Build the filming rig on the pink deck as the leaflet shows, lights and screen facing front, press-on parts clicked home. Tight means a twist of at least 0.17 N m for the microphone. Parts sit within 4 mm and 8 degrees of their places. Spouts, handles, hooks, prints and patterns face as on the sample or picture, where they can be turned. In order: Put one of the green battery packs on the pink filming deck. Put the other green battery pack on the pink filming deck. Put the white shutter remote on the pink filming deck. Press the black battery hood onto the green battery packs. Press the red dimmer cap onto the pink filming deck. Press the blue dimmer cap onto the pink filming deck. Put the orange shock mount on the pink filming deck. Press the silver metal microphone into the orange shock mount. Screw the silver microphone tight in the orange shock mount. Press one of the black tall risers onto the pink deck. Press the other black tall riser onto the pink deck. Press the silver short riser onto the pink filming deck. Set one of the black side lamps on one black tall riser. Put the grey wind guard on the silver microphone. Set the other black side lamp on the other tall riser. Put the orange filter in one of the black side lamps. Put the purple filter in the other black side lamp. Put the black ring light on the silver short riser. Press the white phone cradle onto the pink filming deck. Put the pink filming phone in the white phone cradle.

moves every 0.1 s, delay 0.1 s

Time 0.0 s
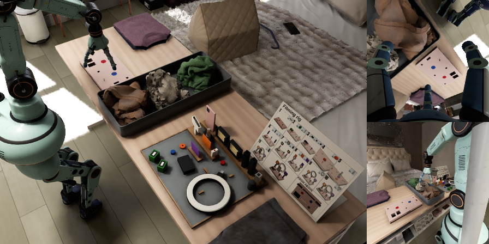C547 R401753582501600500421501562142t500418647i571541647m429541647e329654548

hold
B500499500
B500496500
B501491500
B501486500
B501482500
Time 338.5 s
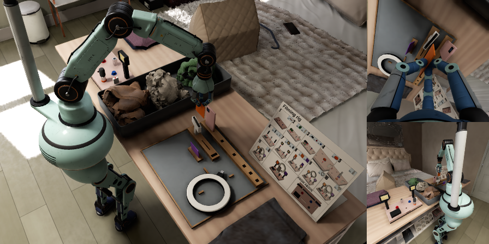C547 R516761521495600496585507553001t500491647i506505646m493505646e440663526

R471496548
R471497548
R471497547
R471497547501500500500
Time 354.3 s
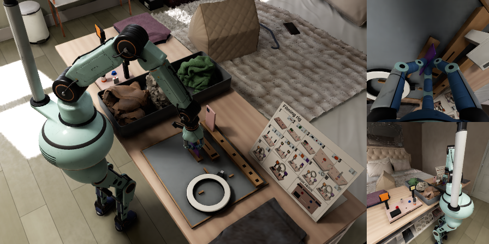C547 R511804492512599507584487553001t500490647i506504646m494504647e452675508

R499480501
R495467506
R489460513
R480464524499500501500
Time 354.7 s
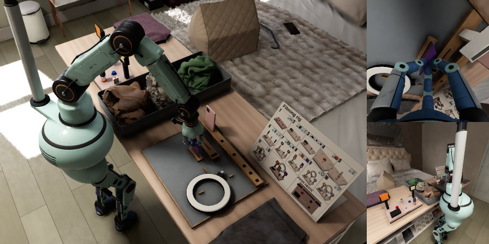C547 R510796493512599507584486553001t500490647i506504646m494504647e448670509

R472472533
R469477537500499502500
R468478537500499502500
R468478537
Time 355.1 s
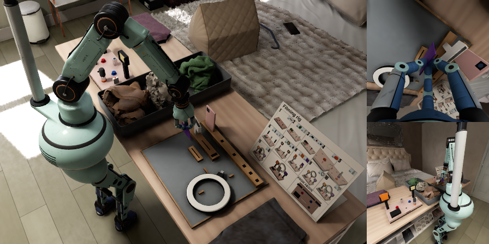C547 R499783506511599506584488553001t500490647i506504646m494504647e434658518

R468478538500500501500
R467478538500499502500i492492494m509492493
R468478538500499502500
R469479538500500502500
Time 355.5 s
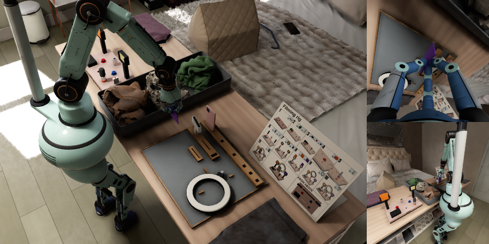C547 R485773522510599505583489554001t500490647i506504646m494504647e418649526

R469480539500500502500
R468481540500499502500
R469482540
R469483542500499502500t500510495m508491494
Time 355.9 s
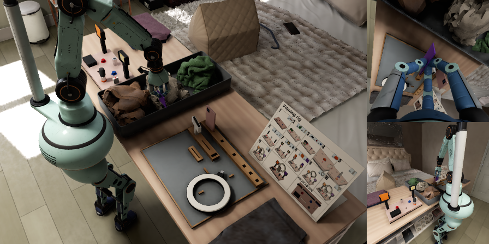C547 R471764539508600504583491555001t500490647i506504646m494504646e402644530

R470484543
R470485544500499502500
R470486544
R471488544500500502500
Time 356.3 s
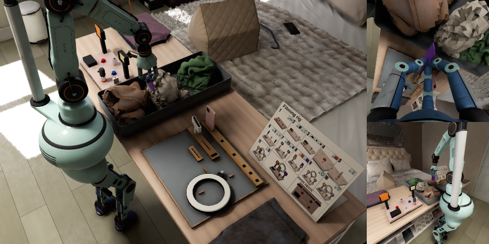C547 R458757557506600503583493555001t500490647i506504646m494504646e390642529

R471490545500500502500i493493495
R471491546500499502500
R471492547
R472494548501499502500
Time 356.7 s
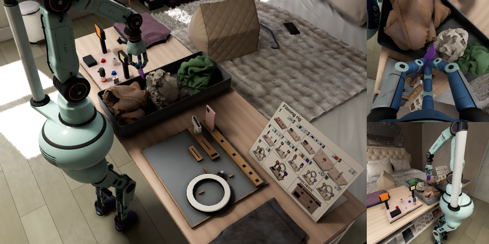C547 R445753576505600502583495556001t500490647i506504646m494504646e387642528

R473495548500499502500
R473495548
R473496548500500502500
R472496549
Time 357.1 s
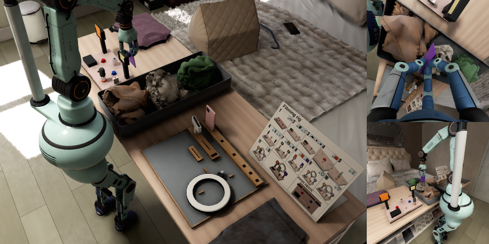C547 R433750596504600501582496557001t500490647i506504646m494504646e390643533

R473497549500499502500
R474499546
R476503542501499502500
R483511529
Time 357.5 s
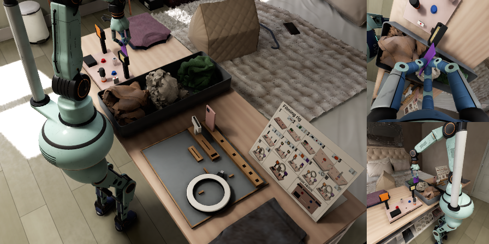C547 R422749616502600500582498557001t500490647i506504646m494504646e393645544

R492517515
R498512505t500511494i494492495m507491494
R500504501
hold
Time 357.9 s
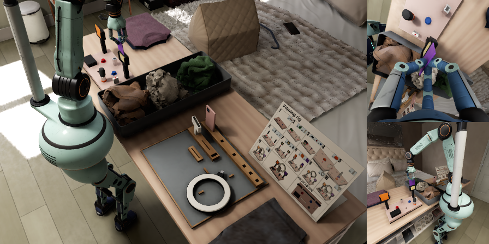C547 R417753625501600501582499558001t500490647i506504646m494504646e394648552

hold
hold
R501501500499500501500
R501503499498499501500
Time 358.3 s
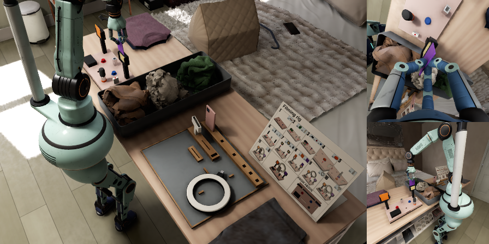C547 R417754624501600501582499558001t500490647i507504646m494504646e394648552

R501505498498499502500
R500505498498499502500
R500506499i495493496m506492496
R500506500
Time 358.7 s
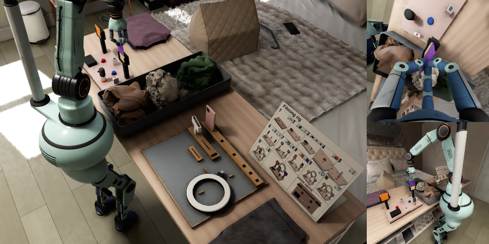C547 R417756624498600498581502559000t500489647i506503646m494503646e395649554

R500506500
R500505500
R500505500
R500506500
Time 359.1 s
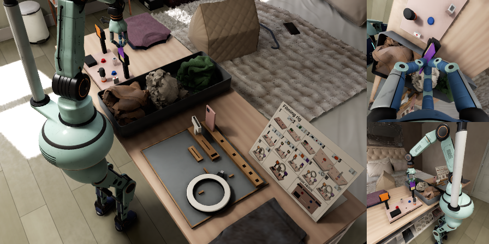C547 R417758624498600498581503559000t500489647i506504646m494503646e396649555

R500506500
R500505500
R500505500
R500506500
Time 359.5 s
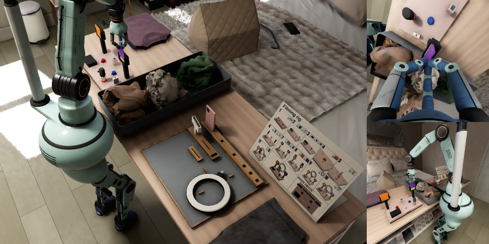C547 R417761624498600498581502559000t500489647i506503646m494503646e396650556

R500506500
R500506500
R500506499
R500506499
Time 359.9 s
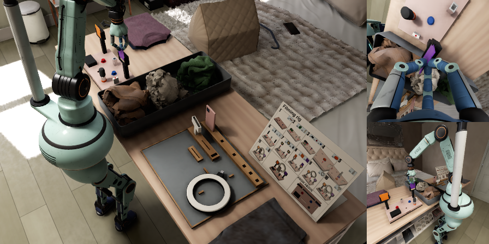C547 R417763624498600498581503559000t500489647i506503646m494503646e397651557

R500505500
R500505501
R500506500
R500506500
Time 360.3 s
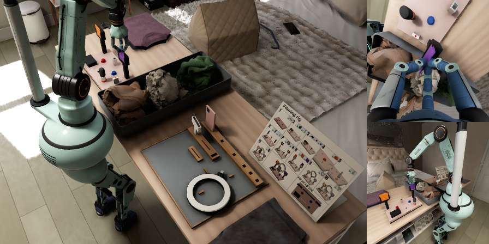C547 R417766624498600498581503559000t500489647i506504646m494503646e397651559

R500505500
R500505500
R500506500
R500506500
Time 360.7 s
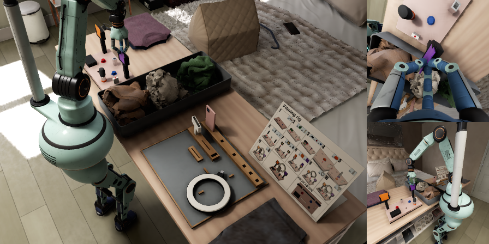C547 R417768624498600498581503559000t500489647i506503646m494503646e398652560

R500500500
R500499500
hold
hold
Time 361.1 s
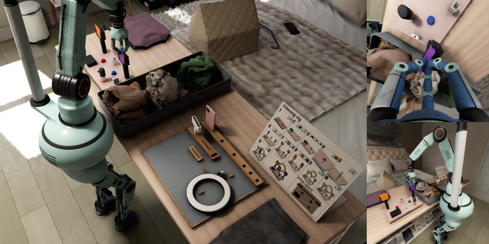C547 R417768624498600498581503559001t500489647i507504646m494503647e398652560

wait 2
Rt500509496i497495498m504494497
Rt500503499i499499499m501498499
Rt500499500i501501500m499501500
Rt500497500i503502500m497502500
Rt500495500i505502500m494503500
Rt500482499i515508500m481510499
Rt500478499i520511500m477512499
Rt500484499m482510500
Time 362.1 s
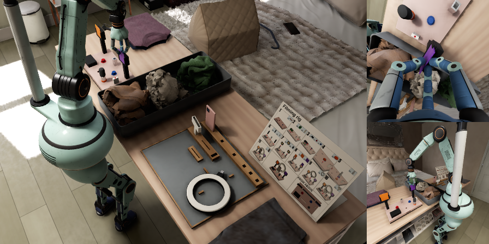C547 R417768624498600498581503559014t500482647i512507646m488507646e398652560

Rt500493500
hold
R500498500m499501500
R500489500
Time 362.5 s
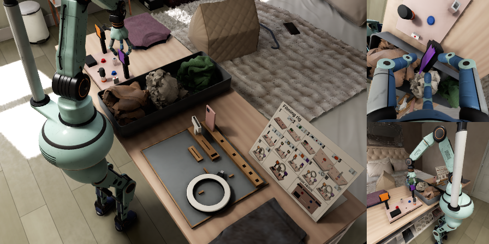C547 R417768624498600498581503559051t500466647i528516646m470517646e398652560

R502480497
R511476487500499499500
R522478476501498499500
R530489466500498499500
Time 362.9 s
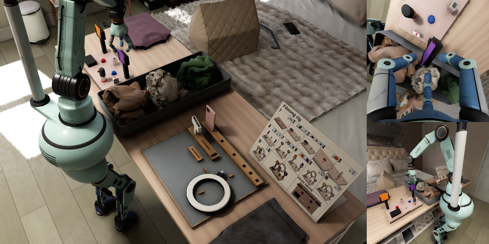C547 R419761622499600498580502560052t500466647i529516646m470517646e397649555

R535501461500498499500
R536507460500497499500
R536507459500497499500
R536507459500497498500
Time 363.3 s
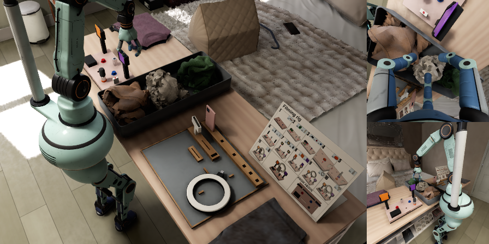C547 R433759606500600500578501562052t500466647i529516646m470517646e397646545

R536507459500497498500
R536507460500497498500
R537507459499497498500
R536507459499497498500
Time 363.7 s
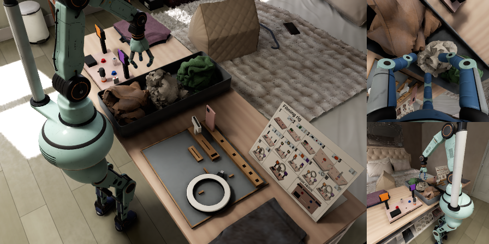C547 R449762588501600501575499566052t500466647i529516646m470517646e400646540

R536508459500497498500
R535509459500498498500
R535509458500498498500
R535510457499497498500
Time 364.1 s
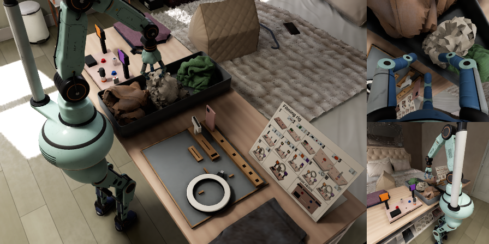C547 R464766570503600501572497569052t500466647i529516646m470517646e404646538

R534510458499497498500
R532511458500497499500
R532512457500497499500
R532512456500497498500
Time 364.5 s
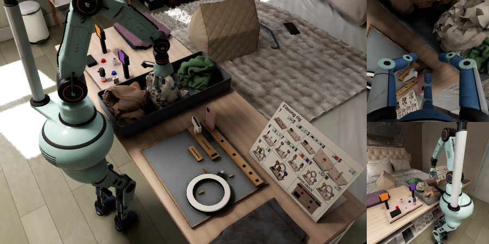C547 R478770552504600502569496572052t500466647i529516646m470517646e413649535

R531513456500497498500
R530514455500498498500
R530514456500498498500
R529514455499497498500
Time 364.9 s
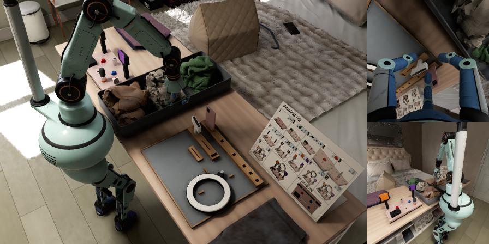C547 R491775532506600503566494575052t500466647i529516646m470517646e425653530

R528515455499497498500
R527516455500497499500
R527516455500497499500
R526516455500498498500
